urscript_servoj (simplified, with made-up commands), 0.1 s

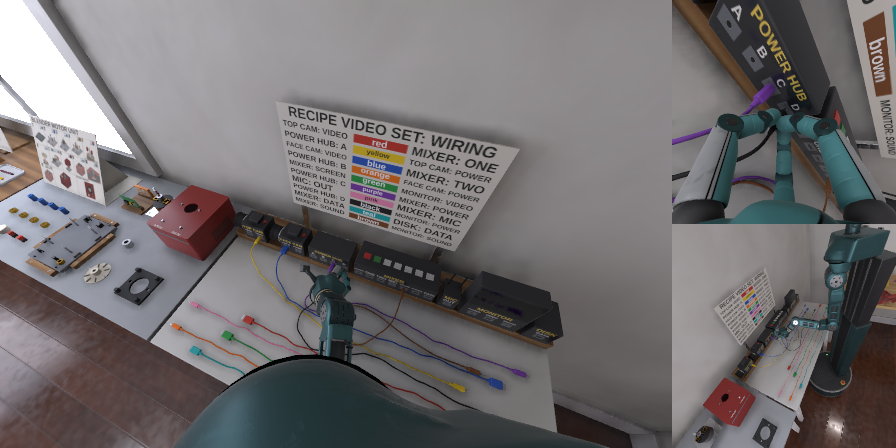R joints 22 -10 114 25 -62 56, 480 -159 79, 66 -55 -50, -37 -83 43, 1, tips 0 -13 151, -1 0 145, -11 6 151. Torso joints 753. Base. Head -18 50. Camera 101 -22 794, 62 -20 -76, -30 -95 0
servoj([0.3853, -0.1664, 1.9848, 0.4423, -1.0852, 0.9815])
rq_move(253)
set_thumb([0.000, -0.013, 0.151])
set_index([-0.001, 0.000, 0.145])
set_middle([-0.011, 0.006, 0.151])
set_torso([0.753])
set_base([0.000, 0.000, 0.0000])
set_head([-0.3085, 0.8693])

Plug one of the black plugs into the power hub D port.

servoj([0.3982, -0.1386, 1.9531, 0.4516, -1.0862, 0.9664])
rq_move(238)
set_thumb([-0.001, 0.008, 0.138])
set_index([-0.013, -0.007, 0.135])
set_middle([0.013, -0.013, 0.131])
set_base([0.000, 0.000, -0.0003])
